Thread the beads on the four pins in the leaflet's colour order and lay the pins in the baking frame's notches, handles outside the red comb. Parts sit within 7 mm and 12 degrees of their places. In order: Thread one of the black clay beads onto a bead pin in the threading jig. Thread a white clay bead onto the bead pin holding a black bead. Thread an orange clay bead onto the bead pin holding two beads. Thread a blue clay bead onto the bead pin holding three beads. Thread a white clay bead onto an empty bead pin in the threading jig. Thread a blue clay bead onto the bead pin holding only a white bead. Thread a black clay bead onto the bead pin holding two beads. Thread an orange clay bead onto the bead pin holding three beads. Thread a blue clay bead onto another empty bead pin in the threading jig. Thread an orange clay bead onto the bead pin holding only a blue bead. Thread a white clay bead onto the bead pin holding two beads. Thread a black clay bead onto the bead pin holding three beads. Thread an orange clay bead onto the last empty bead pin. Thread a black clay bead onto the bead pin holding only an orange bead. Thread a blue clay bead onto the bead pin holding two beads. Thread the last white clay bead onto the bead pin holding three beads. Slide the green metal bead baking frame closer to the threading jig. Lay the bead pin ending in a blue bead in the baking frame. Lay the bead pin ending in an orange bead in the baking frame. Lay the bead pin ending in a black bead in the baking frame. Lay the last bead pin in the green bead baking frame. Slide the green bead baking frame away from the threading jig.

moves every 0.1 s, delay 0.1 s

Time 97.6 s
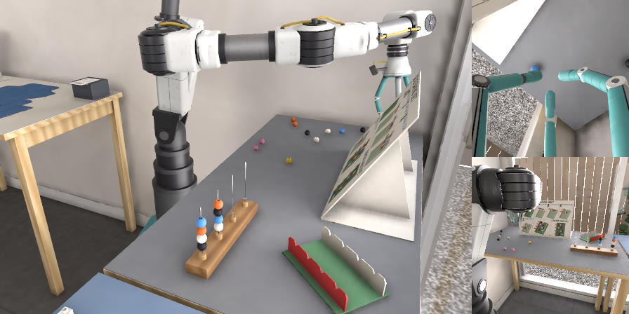C525 R626603527508599487524511596027t500480699i517510699m483510699e546535486

R508524482499501498500
R503514492
R500506498
hold
hold
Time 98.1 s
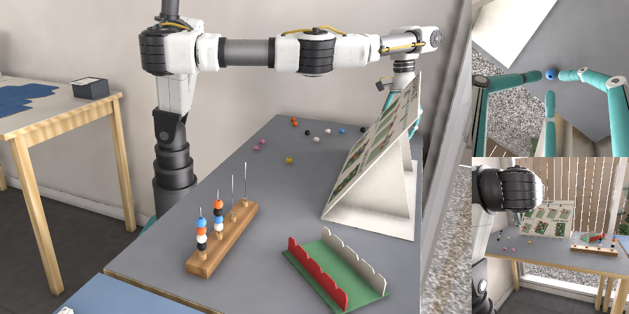C525 R629611521510598486526511596027t500480699i517510699m483510699e546540483

hold
R499502501500501500500
R499506500
R500512500
R500516499
R500515499
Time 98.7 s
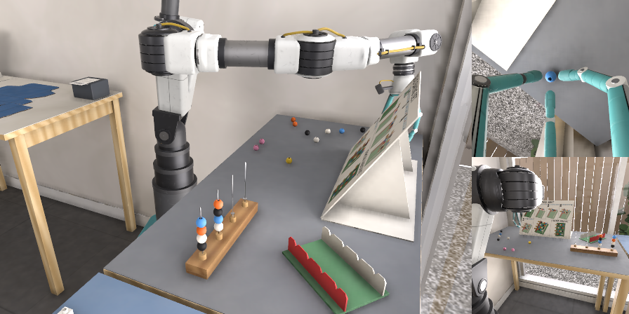C525 R630614520510598486527511596027t500480699i517510699m483510699e546541483

R500512499
R499507500
hold
R499500501
hold
